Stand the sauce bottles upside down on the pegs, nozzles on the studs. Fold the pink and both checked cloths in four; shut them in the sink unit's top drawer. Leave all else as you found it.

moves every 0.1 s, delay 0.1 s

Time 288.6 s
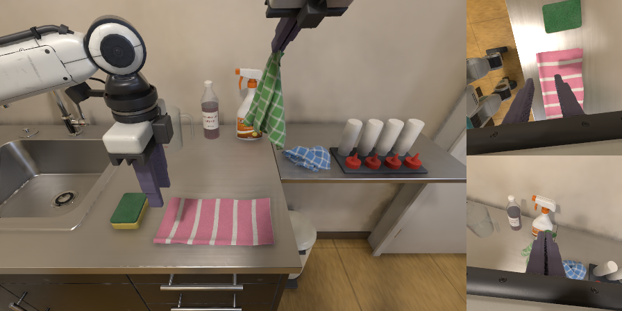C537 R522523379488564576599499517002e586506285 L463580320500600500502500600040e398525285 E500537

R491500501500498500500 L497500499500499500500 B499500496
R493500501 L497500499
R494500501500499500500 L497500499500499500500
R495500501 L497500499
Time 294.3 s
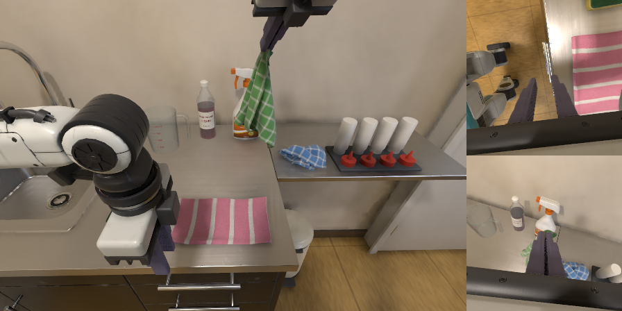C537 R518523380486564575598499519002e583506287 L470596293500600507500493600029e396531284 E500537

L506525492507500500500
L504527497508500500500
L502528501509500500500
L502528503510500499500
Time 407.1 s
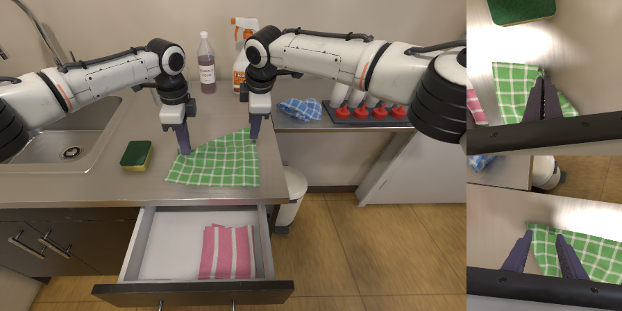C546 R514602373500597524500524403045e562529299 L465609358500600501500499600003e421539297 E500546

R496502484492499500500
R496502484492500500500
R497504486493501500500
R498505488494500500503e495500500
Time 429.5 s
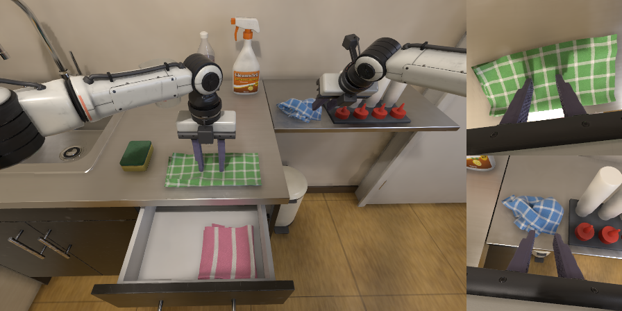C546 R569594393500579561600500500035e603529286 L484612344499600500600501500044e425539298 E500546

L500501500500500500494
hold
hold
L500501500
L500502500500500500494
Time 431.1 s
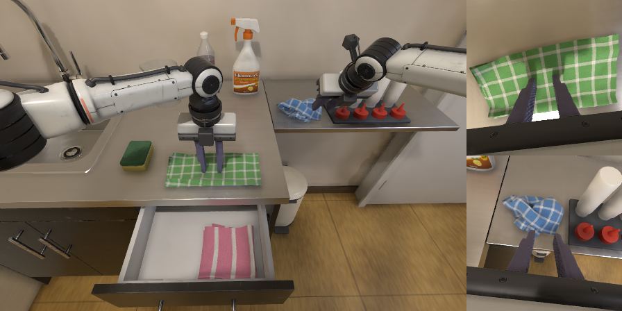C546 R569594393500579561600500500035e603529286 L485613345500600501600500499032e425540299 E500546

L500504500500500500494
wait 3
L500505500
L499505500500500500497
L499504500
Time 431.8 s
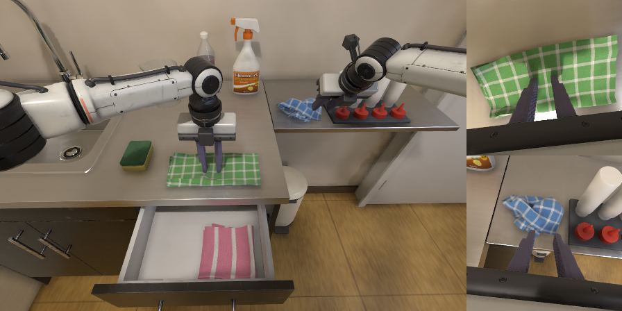C546 R569594393500579561600500500035e603529286 L485613345500600501600500499024e425540299 E500546

hold
L499504500499500501496
hold
L499504500500500500497
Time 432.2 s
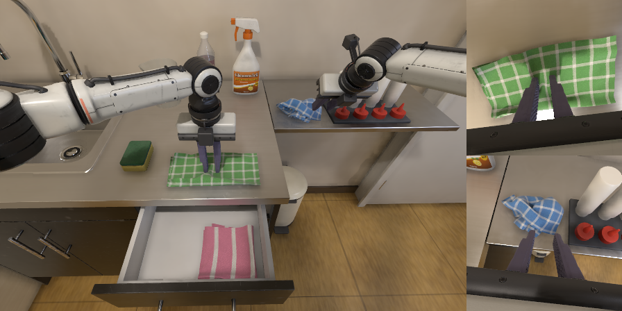C546 R569594393500579561600500500035e603529286 L485613345500600500600500499021e426540299 E500546

hold
R500500501 L499504500500499500495
hold
hold
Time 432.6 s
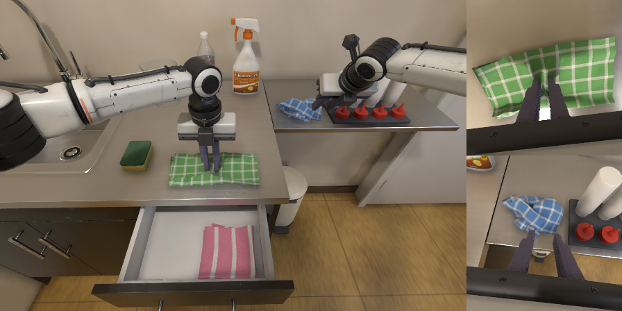C546 R569594394500579561600500500035e603529286 L485613345500600501600500500014e425540299 E500546

hold
L499504500500500501494
hold
L499503500499500500497
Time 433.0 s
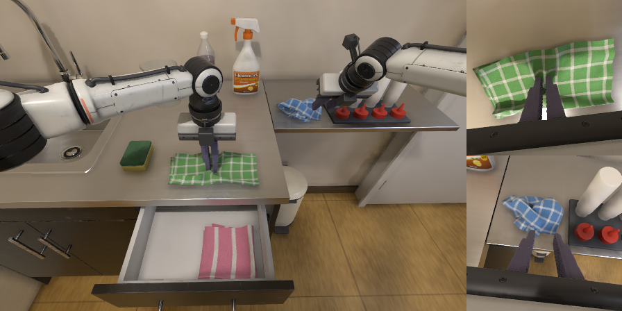C546 R569594394500579561600500500035e603529286 L485613345500600501600500500007e425540299 E500546

hold
L499504500500500500497
hold
hold
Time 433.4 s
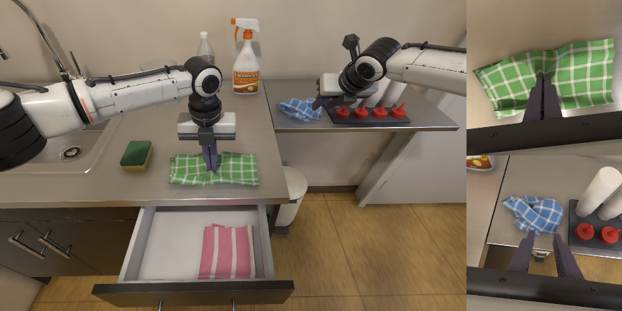C546 R569594394500579561600500500035e603529286 L485613345500600501600500500002e425540299 E500546

L499503499500500500504
hold
hold
L500503500499500501500
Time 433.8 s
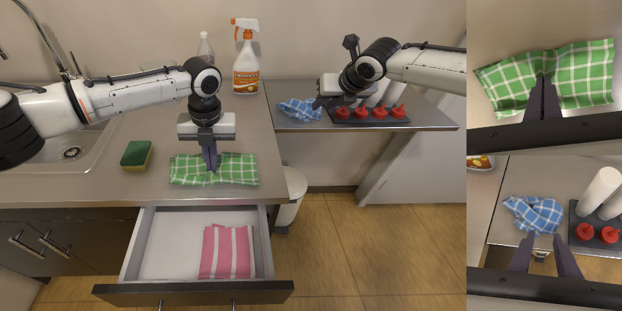C546 R569594394500579561600500500035e603529286 L485613345500600501600500500002e425540298 E500546

hold
hold
hold
L499502499
L499501499
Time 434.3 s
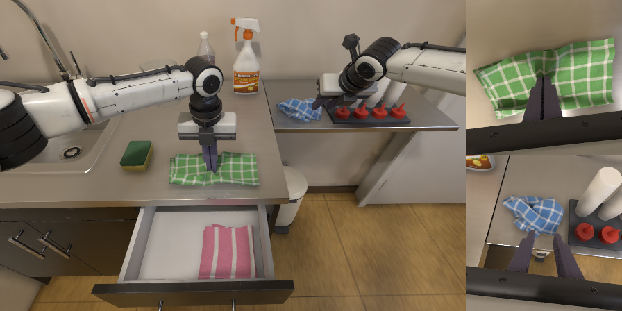C546 R569594394500579561600500500035e603529286 L485613345500600501600500500002e425540298 E500546

L499500500
L500498500500500499510
L500497500500500499506
L500497500500500500516
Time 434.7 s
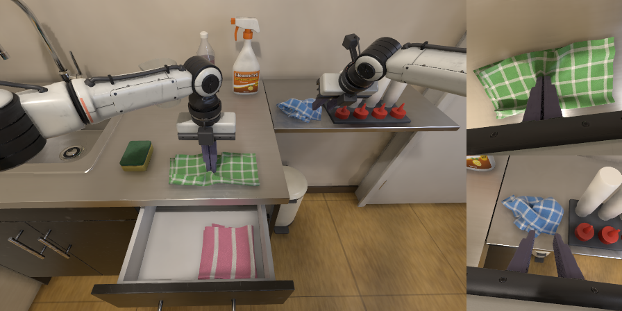C546 R569594394500579561600500500035e603529286 L484613344500600501600500500002e425540298 E500546

hold
hold
hold
L500500500500500500513
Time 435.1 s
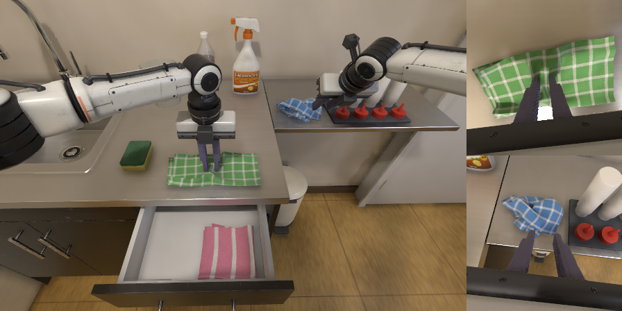C546 R569594394500579561600500500035e603529286 L484612344500600500600500500018e425540298 E500546

hold
L500500500500500500514
hold
L500500500500500500510
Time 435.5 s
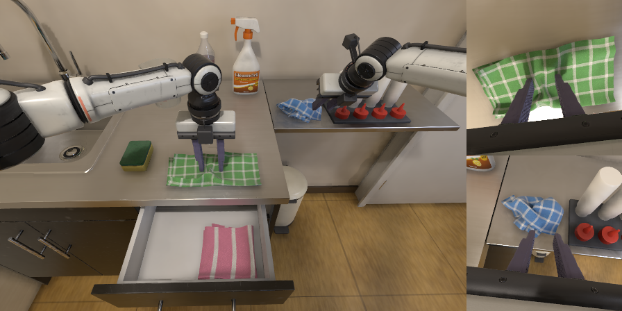C546 R569594394500579561600500500035e603529286 L484612344500600500600500500045e425540298 E500546

hold
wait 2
L500501500
L500502500
L500503500
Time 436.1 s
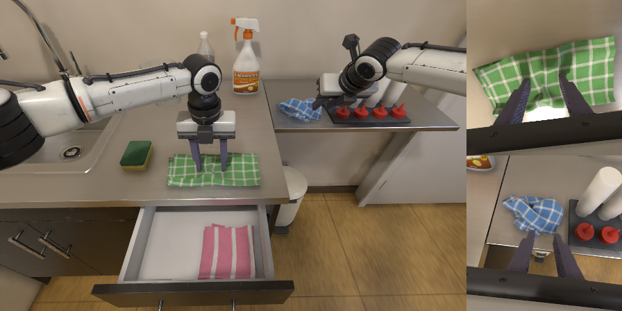C546 R569594394500579561600500500035e603529286 L484612344500600500600500500055e425540298 E500546

L500503500
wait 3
L500501500
L500502500
L500503500
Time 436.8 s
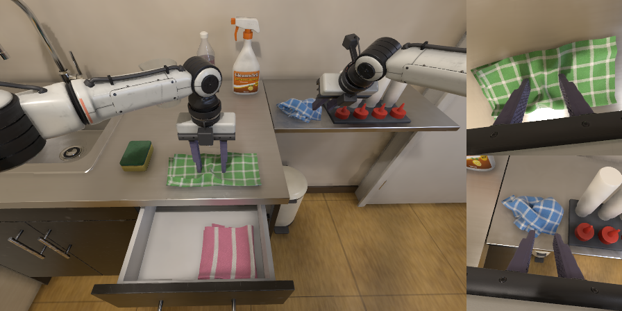C546 R569594394500579561600500500035e603529286 L484613345500600501600500500055e425540298 E500546

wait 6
L500503500499500500497
hold
hold
hold
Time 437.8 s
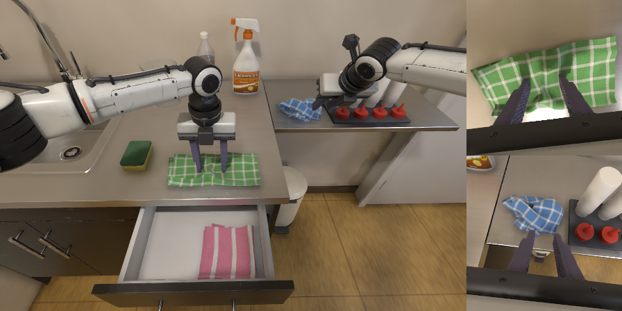C546 R569594394500579561600500500035e603529286 L485613345500600500600500500053e426541298 E500546

hold
L499503500500500500497
hold
hold
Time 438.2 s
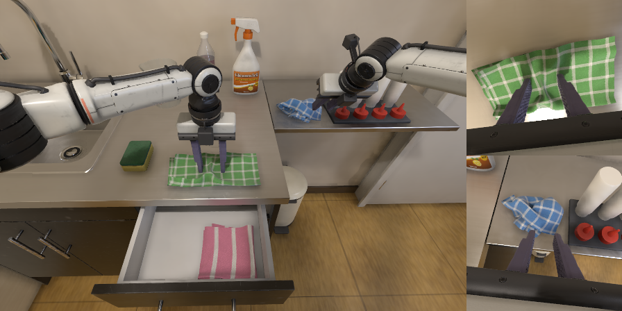C546 R569594394500579561600500500035e603529286 L485613345500600500600500500050e425541298 E500546

L499502500500500500497
hold
L500503500500499500497
hold
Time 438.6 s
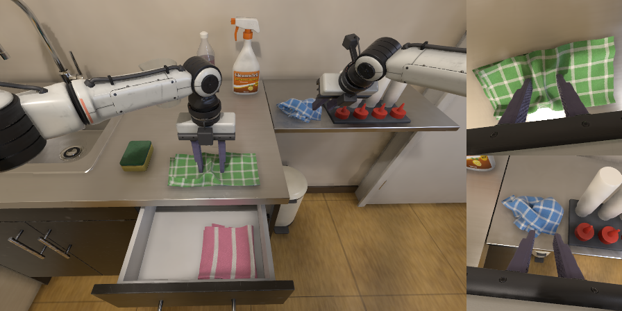C546 R569594394500579561600500500035e603529286 L484613345500600500600500500044e425541298 E500546

L500502500500500500497
hold
L499503500500500500497
hold
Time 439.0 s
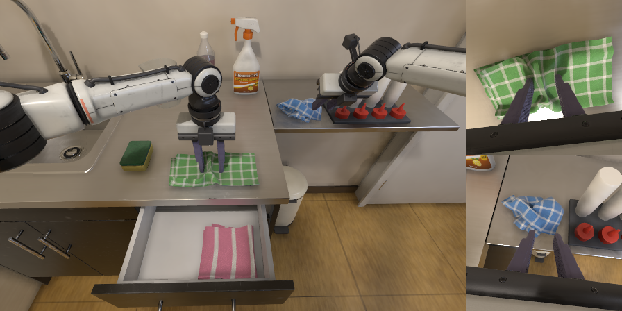C546 R569594394500579561600500500035e603529286 L484613345500600501600500500038e425541298 E500546

L499502500500500500497
hold
L500503500499500500497
hold
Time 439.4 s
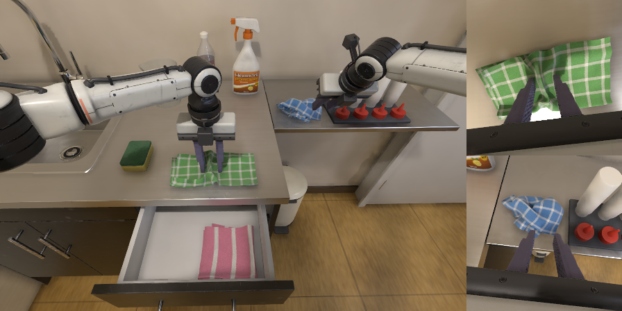C546 R569594394500579561600500500035e603529286 L484613345500600500600500500033e425541298 E500546

L500503500500500500497
hold
L500503500500500500496
hold
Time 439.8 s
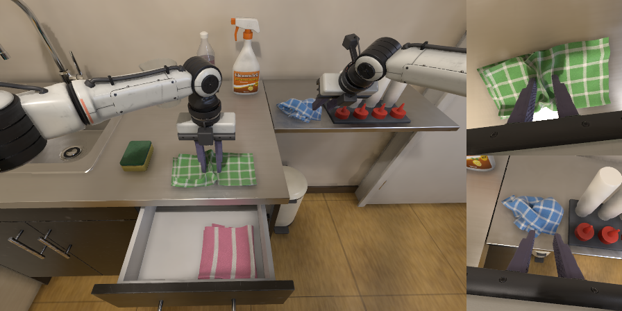C546 R569594394500579561600500500035e603529286 L485613345500600500600500500026e425541298 E500546

L499503500500500500496
hold
L500503500500500500495
hold
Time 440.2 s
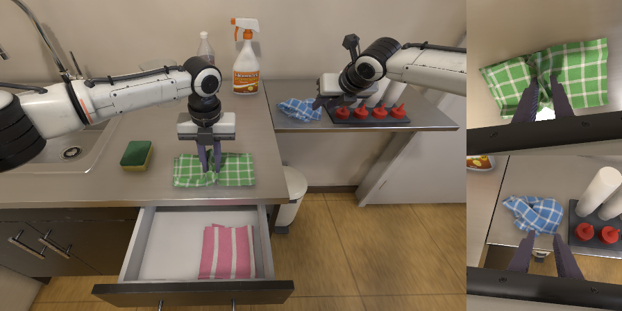C546 R569594394500579561600500500035e603529286 L484613345500600501600500500018e425541298 E500546

L500503500499500500495
hold
L500502500500500500495
L500503500
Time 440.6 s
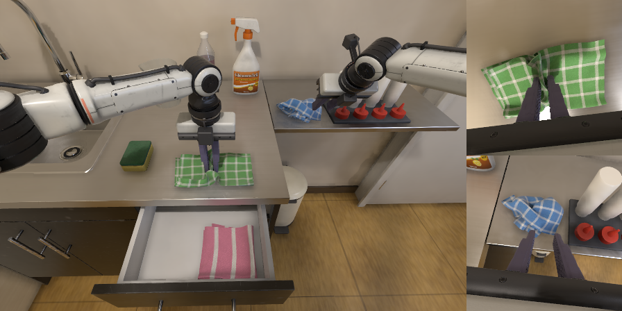C546 R569594394500579561600500500035e603529286 L484613345500600500600500500008e425541298 E500546

L500503500500500500497
hold
L500503500500500500497
hold
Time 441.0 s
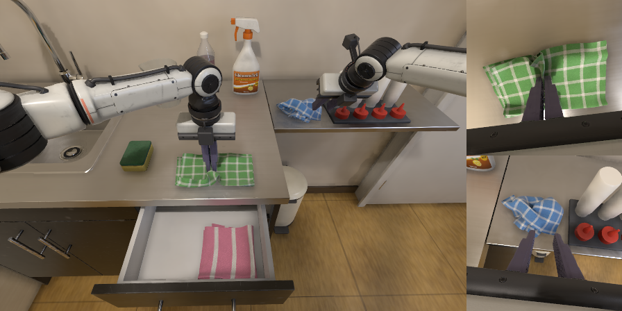C546 R569594394500579561600500500035e603529286 L484613345500600500600500500003e425541298 E500546

hold
L500504500500499500504
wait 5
L500502500
L500501500
L499499500
L499495500
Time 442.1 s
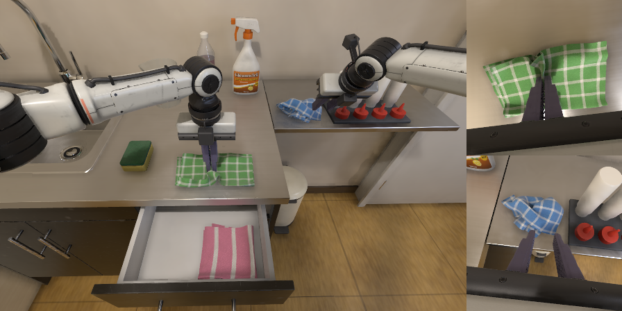C546 R569594394500579561600500500035e603529286 L484613345500600501600500500003e425541298 E500546

L500491500
L501489500499501500500
L500488499
L500488499
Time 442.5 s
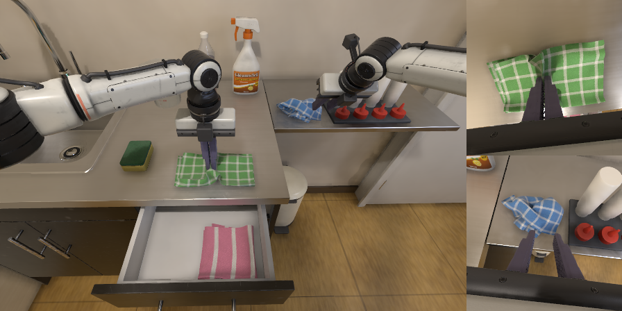C546 R569594394500579561600500500035e603529286 L484609345500600500600500500003e425539298 E500546

L499487500
L499486500
L500485499
L499484498
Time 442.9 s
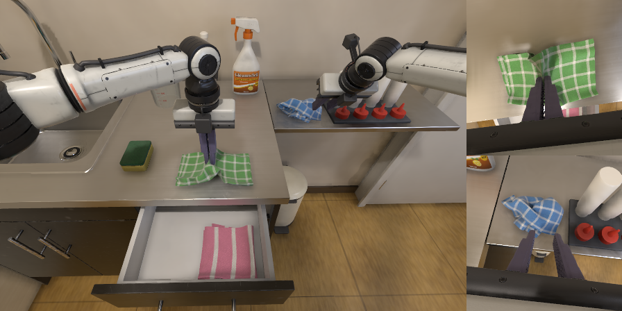C546 R569594394500579561600500500035e603529286 L484603344500600500600500500003e425536298 E500546

L498483498
L498482498
L498482497
L498481497
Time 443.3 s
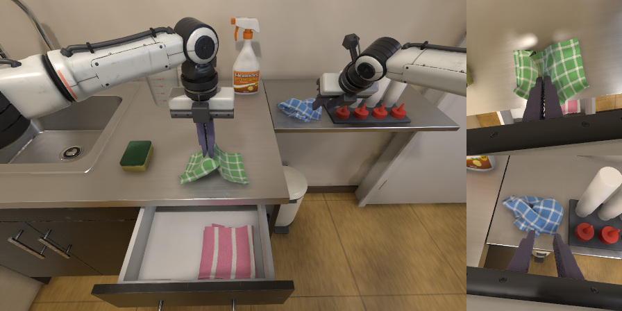C546 R569594394500579561600500500035e603529286 L483595343500600500600500500003e423532298 E500546

L497481497e496487498
L497481497
L497482496499500500500
L496483495
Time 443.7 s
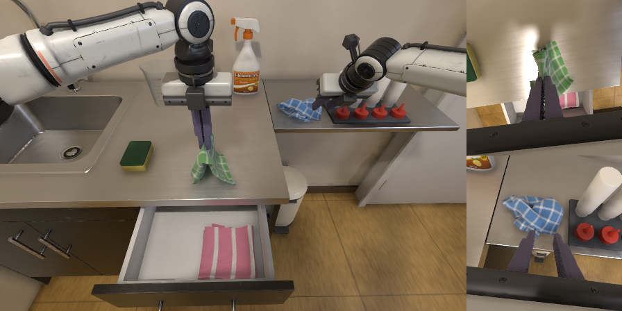C546 R569594394500579561600500500035e603529286 L482587342500600500600500500003e422528298 E500546

L493485493
L491488490
L487492488
L485495486
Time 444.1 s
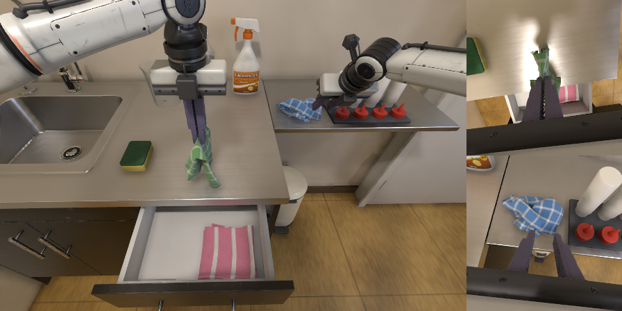C546 R569594394500579561600500500035e603529286 L479581338500600500600500499003e417525296 E500546

L483497483
L481499481
L480500481
L480500481
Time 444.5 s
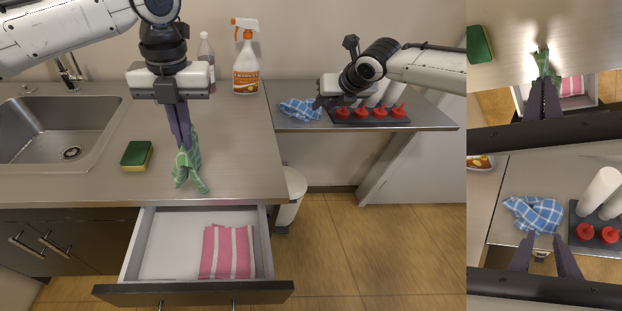C546 R569594394500579561600500500035e603529286 L471580331500600500600500500003e406526292 E500546

L480500481e476498487
L480500481
L480500481
L481501481
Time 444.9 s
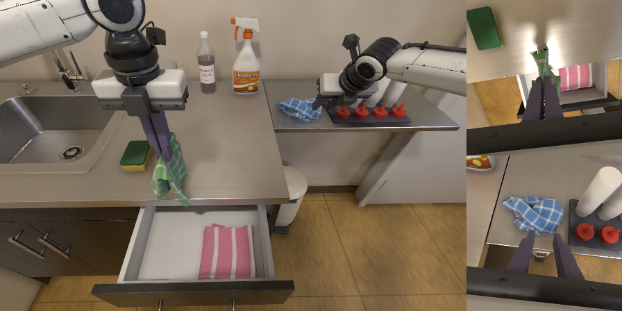C546 R569594394500579561600500500035e603528286 L462580322500600500600500499003e396526286 E500546

L482503482
L484504482
L487506483
L489508485
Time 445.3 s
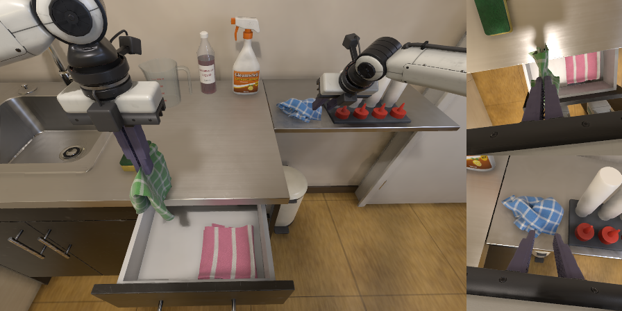C546 R569594394500579561600500500035e603528286 L454581313500600500600500500003e388528280 E500546

L491509486
L493510486
L493511487
L493512487
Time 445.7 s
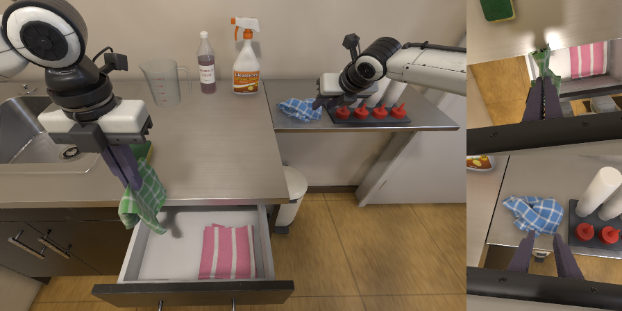C546 R569594394500579561600500500035e603528286 L451585308500600499600500499003e383530276 E500546

L494511488
L495510489
L496508491
L497506492
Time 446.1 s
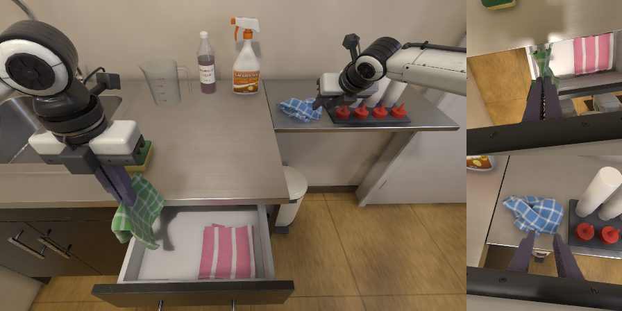C546 R569594394500579561600500500035e603528286 L448590303500600499600500500003e380532272 E500546

L497504495
L498502497
L499501499
hold
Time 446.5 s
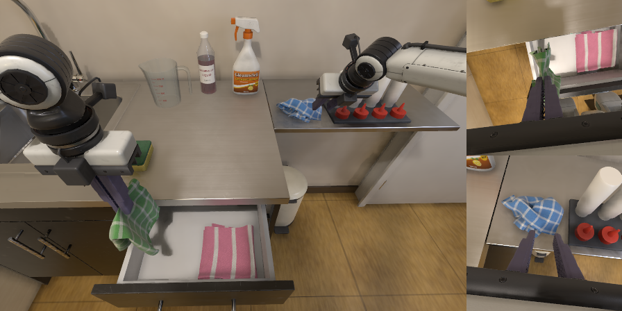C546 R569594394500579561600500500035e603528286 L447591301500600499600500499003e379533271 E500546

hold
hold
hold
hold
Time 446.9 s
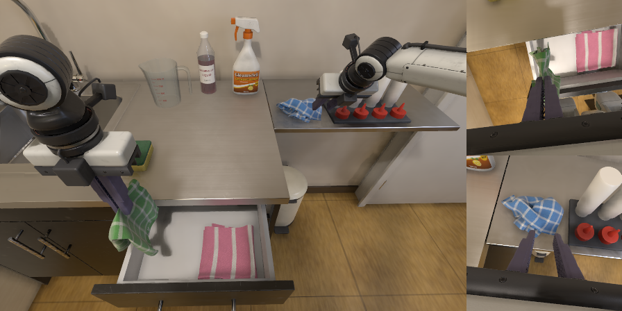C546 R569594394500579561600500500035e603528286 L447592301500600499600500500003e379533271 E500546

hold
hold
hold
hold
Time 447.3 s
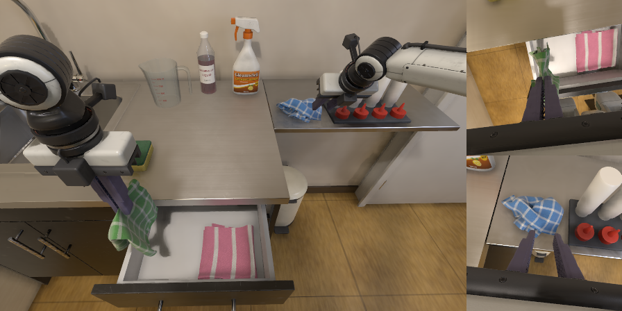C546 R569594394500579561600500500035e603528286 L447592301500600499600500500003e379533271 E500546

L498500500
L495501500
L491501499
L488501499
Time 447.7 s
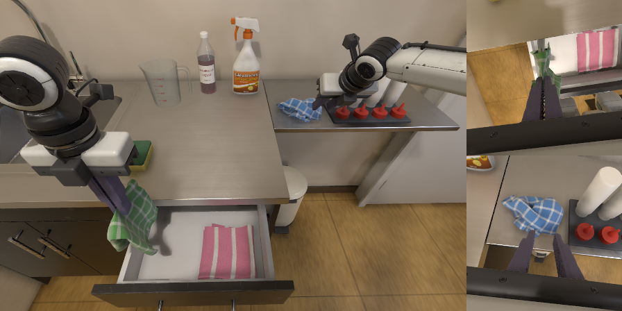C546 R569594394500579561600500500035e603528286 L445592301500600499600500500003e377533269 E500546

L484501499
L481502499501500500500
L479502500e488497481
L478502500
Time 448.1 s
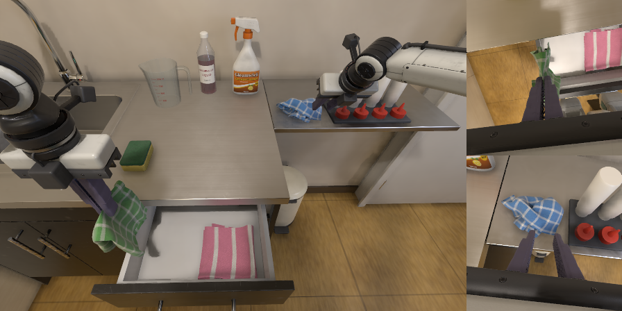C546 R569594394500579561600500500035e603529286 L437593300500600500600500499003e373533262 E500546

L478502500500499500500
L478503499
L480503499
L482504499
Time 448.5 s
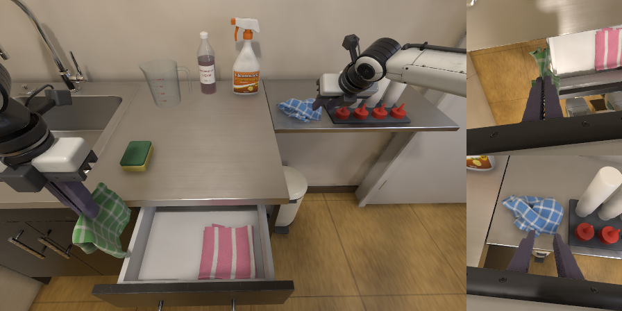C546 R569594394500579561600500500035e603529286 L428594300501600500600499500003e368534254 E500546

L486507500500500501500
L489509500
L493512500
L497514500
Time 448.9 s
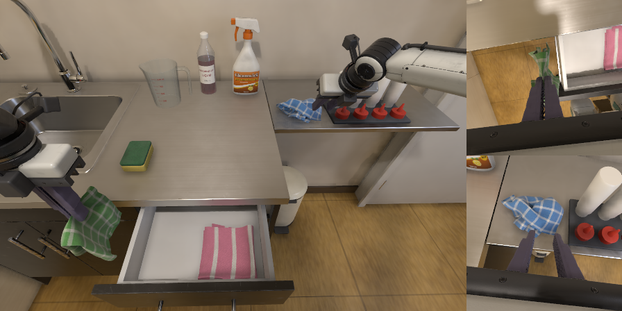C546 R569594394500579561600500500035e603529286 L422598300500600500600500500003e367535250 E500546

L499515500
L499515500501500500500
L500515500
L500514500
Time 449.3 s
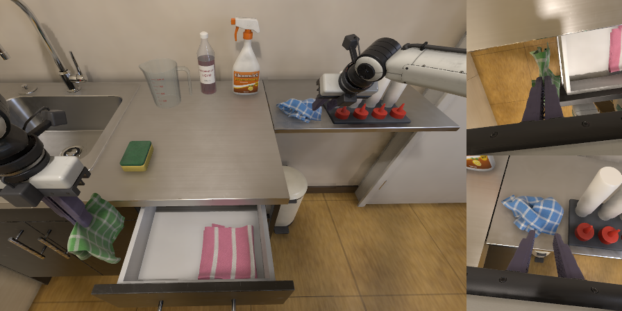C546 R569594394500579561600500500035e603529286 L422606300500600500600500500003e366537250 E500546

L502513500
L504512500
L508509500
L511507500
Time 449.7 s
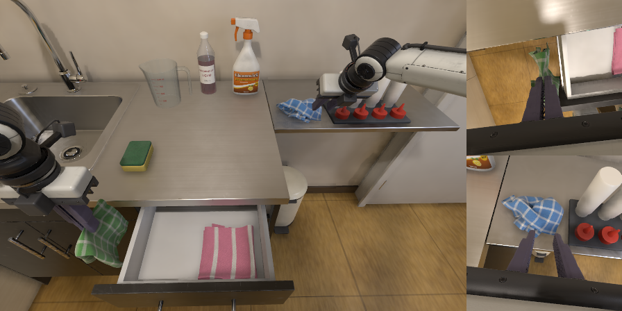C546 R569594394500579561600500500035e603529286 L424610300500600501600500500003e367539251 E500546

L514506500
L515504500
L516503500
L516504500
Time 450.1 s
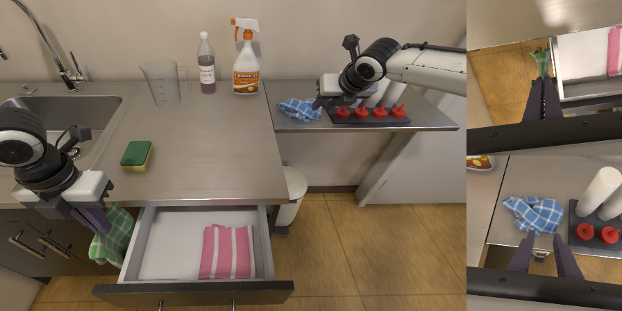C546 R569594394500579561600500500035e603529286 L430612300500600501600500500003e370540256 E500546

L516504500
L516504500e507500513
L516504500
L516504501500500499500
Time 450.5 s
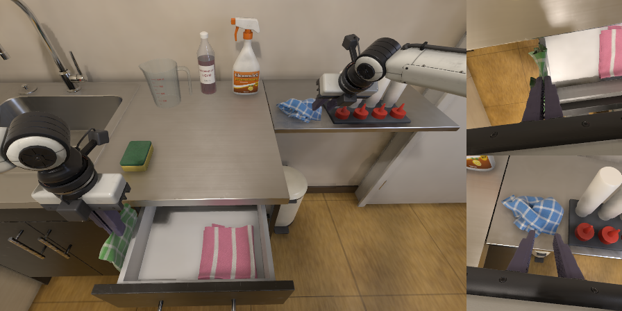C546 R569594394500579561600500500035e603529286 L438614300500600501600500500003e373541262 E500546

L515506500
L513508500
L512509500
L512510500
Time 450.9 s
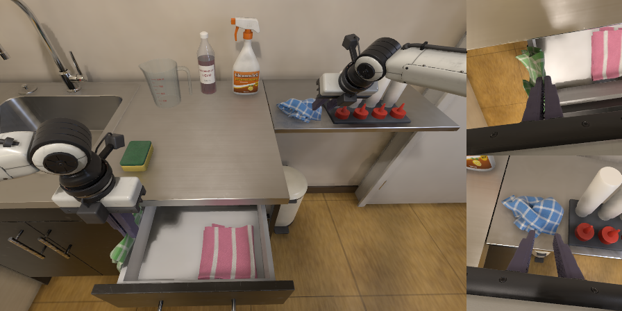C546 R569594394500579561600500500035e603529286 L444617300500600500600500500003e376543267 E500546

L512511500
L511512500
L511512500
L511512500
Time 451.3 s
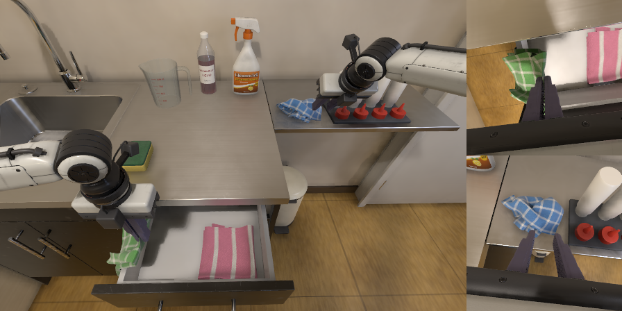C546 R569594394500579561600500500035e603529286 L449622300500600500600500500003e380546271 E500546

L511512500
L511512500
L511512500
L511512501
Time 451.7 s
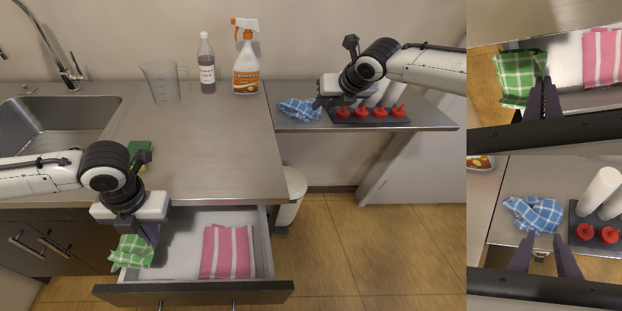C546 R569594394500579561600500500035e603529286 L454628300500600500600500500003e384549275 E500546

L510512500
L510511500
L510511500
L511511501
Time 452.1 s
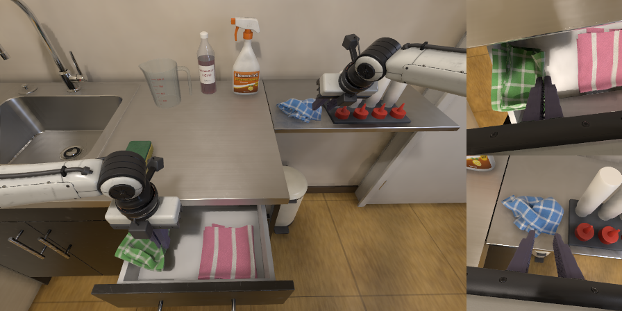C546 R569594394500579561600500500035e603529286 L458633300500600500600500500003e387552278 E500546

L510511501
L510511500
L510511500e510503507
L509510500
